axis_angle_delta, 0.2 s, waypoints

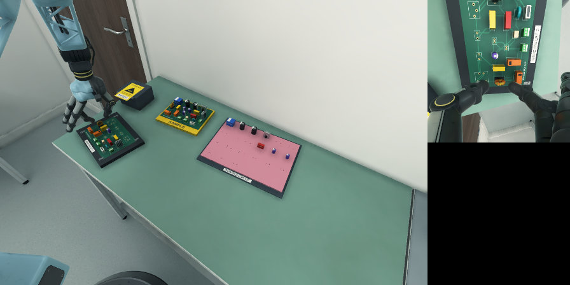R 732 115 73, -7 8 -99, -68 73 11, 35, tips 0 -31 176, 30 115 165, 0 28 178, -30 113 167. Camera 96 -399 674, 66 4 -75, 7 -100 1

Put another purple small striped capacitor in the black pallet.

position: -0.7 -4.7 0.7; rotation: 0.00 0.00 -1.00 12.5; gripper: 3.6; index: 0.0 0.8 -0.7; middle: 0.0 0.0 0.0; ring: 0.0 1.1 -0.9
